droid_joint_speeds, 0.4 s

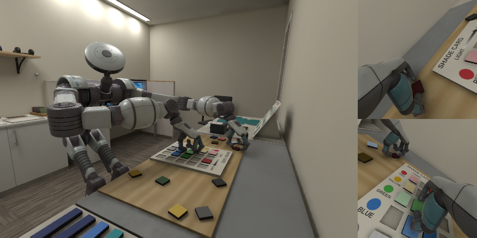R joints 118 30 -85 102 -130 77 -113, 813 24 24, 0 1 -100, 99 13 0, 19, tips 24 31 133, 26 85 135, 9 55 79. L joints 114 40 -76 70 72 -56 12, 989 266 13, 0 0 -100, -95 30 0, 26, tips 24 -26 134, 25 -91 135, 9 -55 92. Torso joints 284. Base. Camera 1230 -721 368, -54 82 -19, 83 55 3

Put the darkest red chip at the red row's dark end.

[0.04, -0.01, 0.02, -0.02, 0.07, 0.04, -0.04, 0.82, -0.001, -0.020, 0.005, -0.002, 0.013, 0.003, 0.000, -0.004, 0.003, 0.00, 0.00, 0.00, 0.00, 0.00, 0.00, 0.00, 0.85, 0.000, -0.003, -0.002, 0.002, 0.008, -0.002, 0.000, 0.000, 0.000, 0.000, 0.000, 0.000, 0.000]
